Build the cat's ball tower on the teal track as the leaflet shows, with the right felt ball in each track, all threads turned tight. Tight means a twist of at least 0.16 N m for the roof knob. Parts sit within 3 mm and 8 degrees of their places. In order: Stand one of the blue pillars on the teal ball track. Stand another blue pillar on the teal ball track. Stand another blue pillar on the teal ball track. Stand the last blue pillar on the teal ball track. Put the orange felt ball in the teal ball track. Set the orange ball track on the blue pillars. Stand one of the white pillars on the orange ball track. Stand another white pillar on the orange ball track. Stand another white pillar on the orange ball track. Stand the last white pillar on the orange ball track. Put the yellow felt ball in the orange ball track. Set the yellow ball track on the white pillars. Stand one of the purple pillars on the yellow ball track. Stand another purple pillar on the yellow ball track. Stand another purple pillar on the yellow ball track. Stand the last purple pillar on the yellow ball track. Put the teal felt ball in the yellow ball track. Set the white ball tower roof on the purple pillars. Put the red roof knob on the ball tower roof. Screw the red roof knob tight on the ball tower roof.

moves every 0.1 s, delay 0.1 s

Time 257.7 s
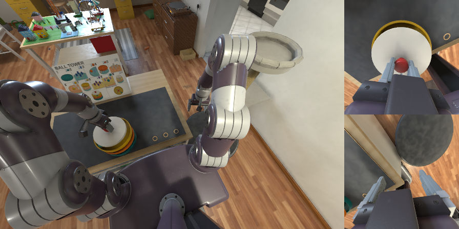C560 R539665353500600500600500493094e537548319 L414652316500600500589500455036e432543274

L500500499501560500500
L499501499501560500500
L499501499500560500500
L500500499500560500500
L500500499501560500500
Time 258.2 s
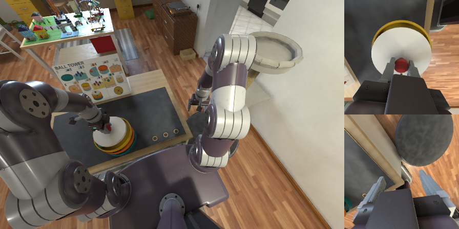C560 R539665353500600500600500493094e537548319 L414652316499600500499500400036e432543274

L499501499501560499500
L499501499500556499500
L500500500500535500500
L500500500500513500500
hold
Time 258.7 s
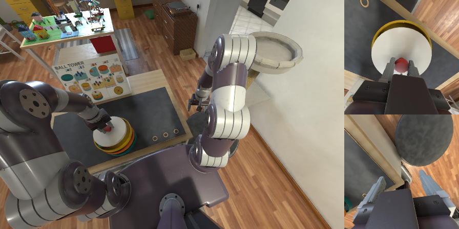C560 R539665353500600500600500493094e537548319 L414652316499600500423499436036e432543274

hold
L500501499500500500510
hold
hold
hold
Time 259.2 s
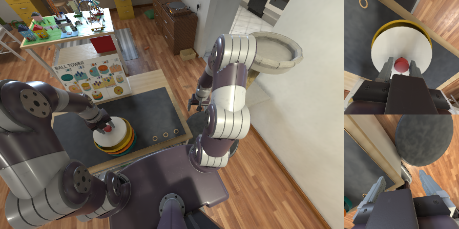C560 R539665353500600500600500493094e537548319 L414652316499600500423499436046e432543274

L500499499501496499500
L500499499501475500500
L500499498500453500500
L500499499499443500500
L500499499500441500500
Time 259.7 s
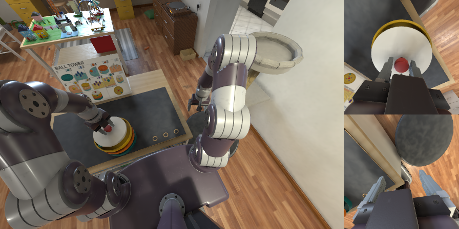C560 R539665353500600500600500493094e537548319 L414652316500600500459500409046e432543274

L500499499500440500500
L500499499500440500500
L500499499499440500500
L501500499499440500500
L501500499500440500500
